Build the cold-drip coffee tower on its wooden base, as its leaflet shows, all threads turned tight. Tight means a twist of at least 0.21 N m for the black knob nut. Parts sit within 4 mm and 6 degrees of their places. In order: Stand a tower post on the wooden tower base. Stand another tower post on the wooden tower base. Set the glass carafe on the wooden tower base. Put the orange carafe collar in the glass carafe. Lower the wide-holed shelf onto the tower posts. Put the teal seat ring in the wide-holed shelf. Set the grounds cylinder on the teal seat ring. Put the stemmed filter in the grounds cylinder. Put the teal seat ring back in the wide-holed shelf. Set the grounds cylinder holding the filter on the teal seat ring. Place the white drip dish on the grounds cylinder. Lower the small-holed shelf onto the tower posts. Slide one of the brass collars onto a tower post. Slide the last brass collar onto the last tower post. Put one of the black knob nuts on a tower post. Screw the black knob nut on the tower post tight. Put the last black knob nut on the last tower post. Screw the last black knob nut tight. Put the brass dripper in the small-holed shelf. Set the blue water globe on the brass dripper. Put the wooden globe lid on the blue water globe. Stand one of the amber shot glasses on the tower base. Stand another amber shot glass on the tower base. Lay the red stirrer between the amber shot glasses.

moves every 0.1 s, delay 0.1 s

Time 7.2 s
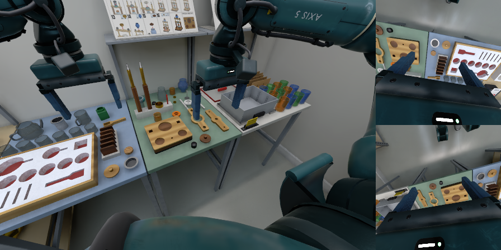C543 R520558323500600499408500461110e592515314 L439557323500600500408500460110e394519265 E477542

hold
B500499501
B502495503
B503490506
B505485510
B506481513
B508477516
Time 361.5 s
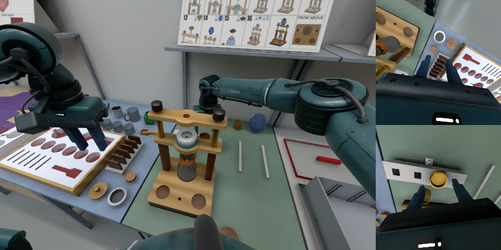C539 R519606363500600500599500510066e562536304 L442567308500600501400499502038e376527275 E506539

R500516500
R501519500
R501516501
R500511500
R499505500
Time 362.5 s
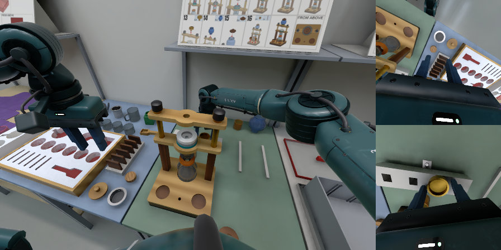C539 R520615363500600498600500510052e560542304 L442567308500600501400499502038e376527275 E506539

hold
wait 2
R500495500
R500488500
R500482500
R500480500
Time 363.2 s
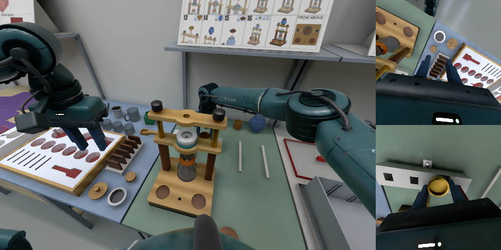C539 R520611363500600498600500510049e561539304 L442567308500600501400499502038e376527274 E506539

R501478499500499500500
R503476497500497500500
R507471491500494500500
R512465483500492500500
R518464474500491500500 L500500500
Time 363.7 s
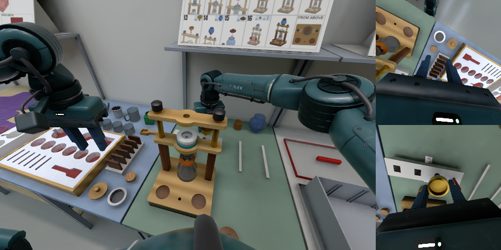C539 R522598360500600498599500516049e568530302 L442567308500600501400500502038e376527274 E506539

R523468467500491500500
R526473462500490500500
R527475459499490500500e543477477
R527473459499490500500e539479475
R524470462499490500500e535482474
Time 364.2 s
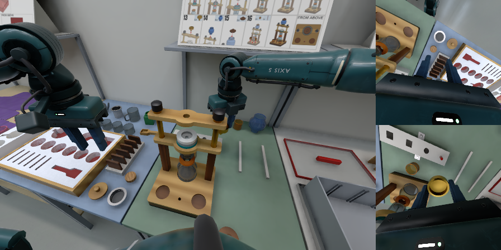C539 R534582341500600500594500533049e592517291 L442567308500600501400500502038e376527274 E506539

R518464466499490500500e527482475
R513457471499491500500
R505452478499491500500
R499448486500490500500
R492447493500490499500
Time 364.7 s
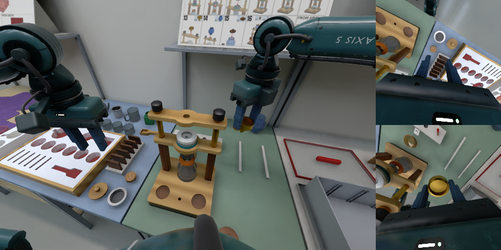C539 R541560326500600500587500550049e600507280 L442567308500600501400500502038e376527275 E506539

R486447496500490499500
R480450497500491500500
R474454497500491500500
R465462496500490500500e466480504
R456471495500490500500
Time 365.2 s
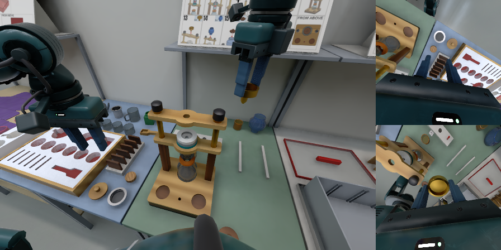C539 R531534324500600500576500565049e587497281 L442567308499600501400499502038e376527275 E506539

R450486494500491500500
R449499493500491501500
R453512493500491501500
R460520495501492501500
R474524497501494500500
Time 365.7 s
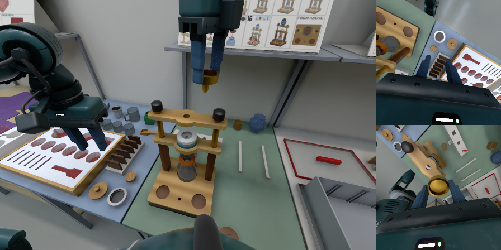C539 R506531320500600500564500577049e568495287 L442567308499600501400499502038e376527275 E506539

R487523498500495500500
R496518499
R500513500 L500500500
R501507500
R500502500500499500500
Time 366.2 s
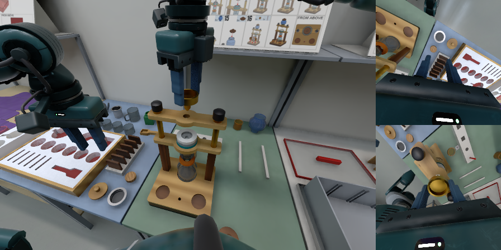C539 R501541320500600500559500581049e568498289 L442567308500600501400500502038e376527274 E506539

hold
R500500500
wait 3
R500500500
R499503500499500500500
R498505501
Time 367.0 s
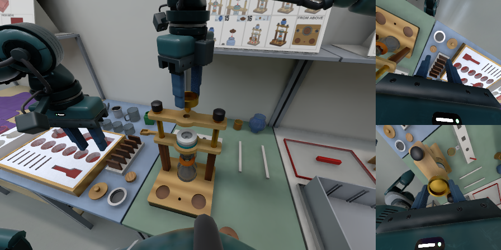C539 R501542320500600500558500581049e567499290 L442567308500600501400500502038e376527275 E506539

R498505501499500500500e497499500
R499504500
hold
R500502500
R500504500
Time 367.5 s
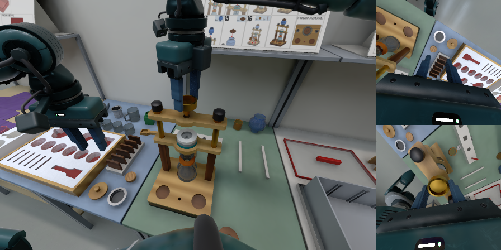C539 R500544320500600499558501581049e567499290 L442567308500600501400499502038e376527275 E506539

R500505500
R500505500
R500505500
R500505500
R500505500
